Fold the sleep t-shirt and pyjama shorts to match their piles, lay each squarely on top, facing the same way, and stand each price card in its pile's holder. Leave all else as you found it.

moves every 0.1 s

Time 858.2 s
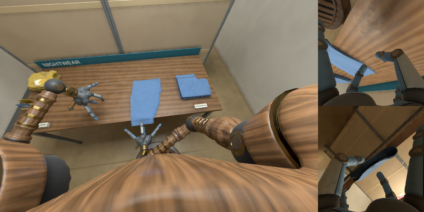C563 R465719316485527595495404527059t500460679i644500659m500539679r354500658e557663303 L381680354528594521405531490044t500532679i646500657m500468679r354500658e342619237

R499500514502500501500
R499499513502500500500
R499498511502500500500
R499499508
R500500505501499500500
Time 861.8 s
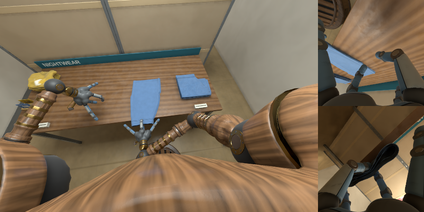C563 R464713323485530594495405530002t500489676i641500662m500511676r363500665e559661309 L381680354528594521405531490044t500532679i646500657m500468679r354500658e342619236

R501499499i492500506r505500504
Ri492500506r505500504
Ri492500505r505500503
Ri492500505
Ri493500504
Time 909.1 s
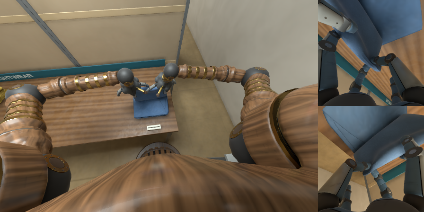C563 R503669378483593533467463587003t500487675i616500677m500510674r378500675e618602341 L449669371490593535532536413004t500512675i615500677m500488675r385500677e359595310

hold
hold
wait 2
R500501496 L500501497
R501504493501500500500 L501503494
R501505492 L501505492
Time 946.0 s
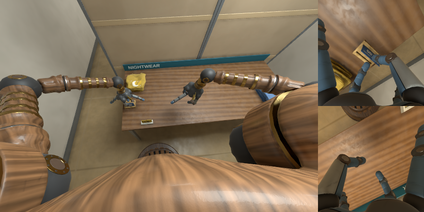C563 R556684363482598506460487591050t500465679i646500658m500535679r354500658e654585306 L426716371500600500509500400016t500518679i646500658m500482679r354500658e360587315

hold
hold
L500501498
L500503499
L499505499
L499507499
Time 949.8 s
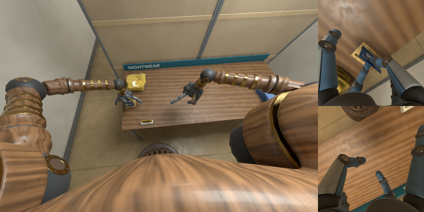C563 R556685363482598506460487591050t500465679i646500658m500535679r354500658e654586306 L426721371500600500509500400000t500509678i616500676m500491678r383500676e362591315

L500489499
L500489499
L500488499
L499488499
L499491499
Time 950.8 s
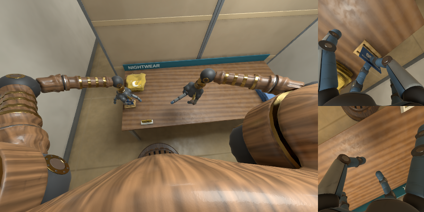C563 R556685363482598506460487591050t500465679i646500658m500535679r354500658e654586306 L426714371500600500509500400000t500509678i616500676m500491678r383500676e360586315

L503486494
L505482492
L508481490
L512482487e500490503
L516485483e501490504
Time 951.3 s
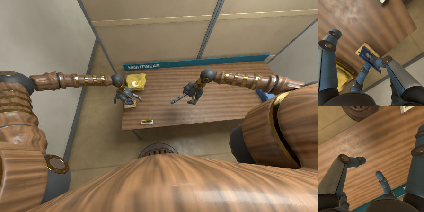C563 R556684363482598506460487591050t500465679i646500658m500535679r354500658e654585306 L431705367500600500509500400000t500509678i616500676m500491678r383500676e358580314

L523487478e504496505
L528487474e506499506
L532489471e508501508
L535491470e512504511
L536493470e514506512
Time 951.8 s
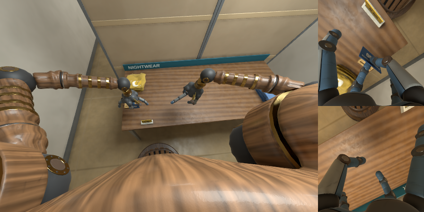C563 R555684363482598506460487591050t500465679i646500658m500535679r354500658e654585306 L447698353500600501509501400000t500509678i616500676m500491678r383500676e361579318

L534495471e516509512
L530497475e515509511
L525498479
L520499482
L515500486
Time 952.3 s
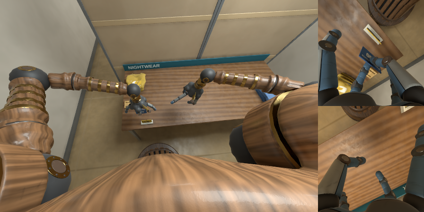C563 R555685363482598506460487591050t500465679i646500658m500535679r354500658e653585306 L462697341499600500509500400000t500509678i616500676m500491678r383500676e369584323

L508499492
L502499497
hold
hold
B500499500
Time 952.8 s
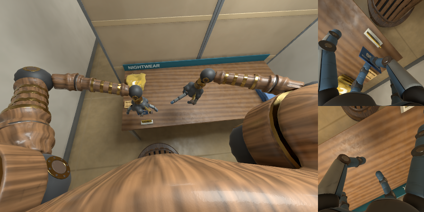C563 R555685363482598506460487591050t500465679i646500658m500535679r354500658e653586306 L465697339500600500509500400000t500509678i616500676m500491678r383500676e370586324

B500497500
B500495500
B500492500
B500489500
B499486500
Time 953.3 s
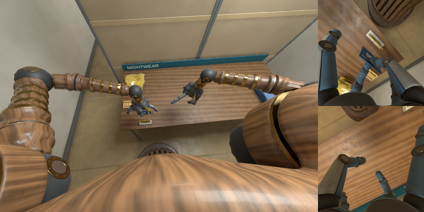C563 R556684363482598506460487591050t500465679i646500658m500535679r354500658e653586306 L465697339500600500509500400000t500509678i616500676m500491678r383500676e370586324

B499484500
B499482500
B500479500
B500476500
B499473500
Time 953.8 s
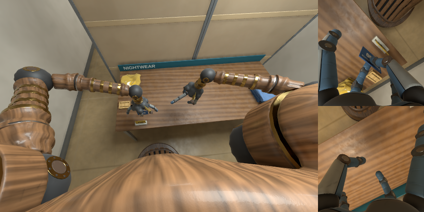C563 R556684363482598506460487591050t500465679i646500658m500535679r354500658e652585306 L465697339500600500509500400000t500509678i616500676m500491678r383500676e369586324

B499471499
B499469499
B499467500
B499464500
B499461500
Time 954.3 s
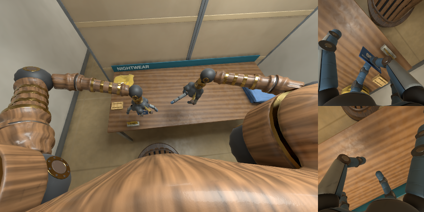C563 R556684363482598506460487591050t500465679i646500658m500535679r354500658e652585306 L465697339500600500509500400000t500509678i616500676m500491678r383500676e369586324

B499459500
B499458500
B499456499
B499454499
B499452500
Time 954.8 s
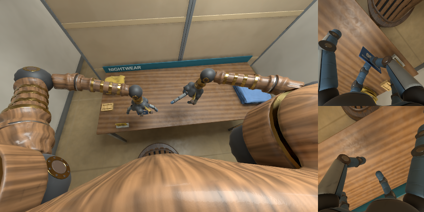C563 R556685363482598506460487591050t500465679i646500658m500535679r354500658e651585306 L465697339500600500509500400000t500509678i616500676m500491678r383500676e368586324

B498450500
B498448500
B499446499
B499445499
B498444500
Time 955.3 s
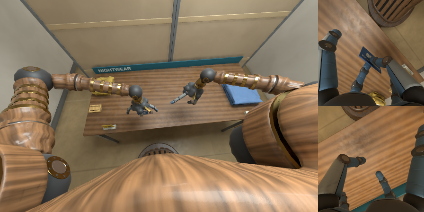C563 R555685363482598506460487591050t500465679i646500658m500535679r354500658e650585306 L465697339500600500509500400000t500509678i616500676m500491678r383500676e367586324

B498442500
B499441499
B499440499
B498439500
B498438500
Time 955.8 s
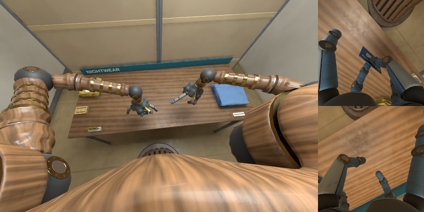C563 R555685363482598506460487591050t500465679i646500658m500535679r354500658e650585306 L465697339500600500509500400000t500509678i616500676m500491678r383500676e367586324

B498438500
B498437499
B498436499
B499436500
B499436500
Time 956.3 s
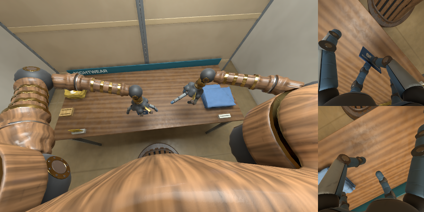C563 R555685363482598506460487591050t500465679i646500658m500535679r354500658e650585306 L465697339500600500509500400000t500509678i616500676m500491678r383500676e367586324

B498435499
B498435499
B498435500
B498436500
B498436500
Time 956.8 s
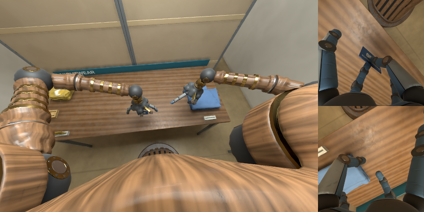C563 R555685363482598506460487591050t500465679i646500658m500535679r354500658e650585306 L465697339500600500509500400000t500509678i616500676m500491678r383500676e367586324

B499436499
B499436499
B498437500
B498438500
B498439499
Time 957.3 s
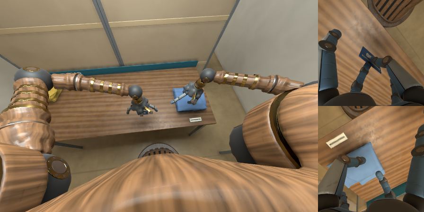C563 R555685363482598506460487591050t500465679i646500658m500535679r354500658e650586306 L465697339500600500509500400000t500509678i616500676m500491678r383500676e367586323

B498440499
B498440500
B499441500
B499443500
B499445499
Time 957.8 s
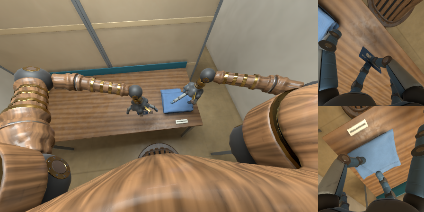C563 R555685363482598506460487591050t500465679i646500658m500535679r354500658e650586306 L464697339500600500509500400000t500509678i616500676m500491678r383500676e367586324

B498446499
B498447500
B499449500
B499451500
B499453499
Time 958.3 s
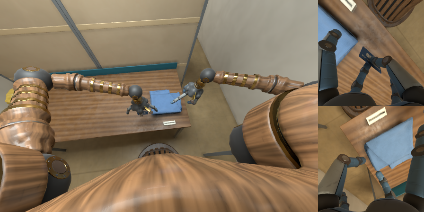C563 R555685363482598506460487591050t500465679i646500658m500535679r354500658e650586306 L464697339500600500509500400000t500509678i616500676m500491678r383500676e367586324

B499454500
B499456500
B498458500
B498461499
B499463499
